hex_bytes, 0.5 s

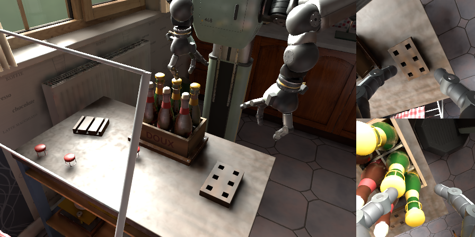R 40 419 907, 8 99 7, 76 -11 64, 49, tips 0 -34 144, 23 102 129, 0 33 146, -23 101 131. L 291 450 616, -5 99 9, 46 11 -88, 51, tips 0 35 145, 23 -101 131, 0 -33 147, -23 -103 129. Base. Camera 702, 3 57 82, 100 -5 0

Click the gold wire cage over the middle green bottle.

7EF7BF7338107BC8399508007F3801800800800800800800800800800800800800800800800980800800800800800800800800800800800800800800800
